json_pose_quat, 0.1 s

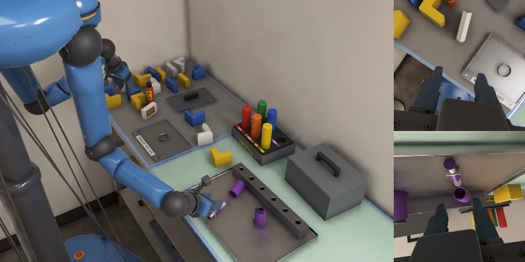R 222 -540 76, 78 -11 -61, 13 99 0, 38. L 457 26 213, 34 0 -94, 0 -100 0, 50. Base. Camera -564 -1024 1104, 65 45 -62, 55 -83 -3
{"right": {"position": [0.222, -0.540, 0.076], "rotation": [0.440, 0.060, 0.895, -0.030], "gripper": 0.038}, "left": {"position": [0.457, 0.026, 0.213], "rotation": [0.001, -0.985, 0.000, -0.174], "gripper": 0.050}, "base": [0.000, 0.000, 0.000]}

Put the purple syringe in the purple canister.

{"right": {"position": [0.223, -0.540, 0.072], "rotation": [0.439, 0.059, 0.896, -0.028]}}
